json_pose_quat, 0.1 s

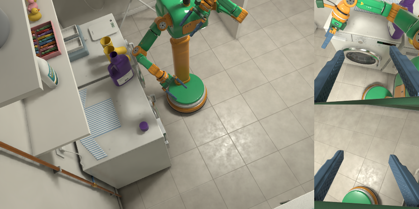R 451 -235 1026, 49 47 -74, 29 -88 -36, 80. L 232 -86 1286, 11 -76 -64, -96 -24 13, 80. Camera 1146 -491 2366, -45 6 -89, 37 92 -12
{"right": {"position": [0.451, -0.235, 1.026], "rotation": [0.224, -0.928, -0.090, -0.284], "gripper": 0.080}, "left": {"position": [0.232, -0.086, 1.286], "rotation": [0.305, 0.730, -0.534, 0.299], "gripper": 0.080}}

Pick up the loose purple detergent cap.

{"right": {"position": [0.473, -0.270, 1.006], "rotation": [0.151, -0.949, 0.000, -0.278]}}
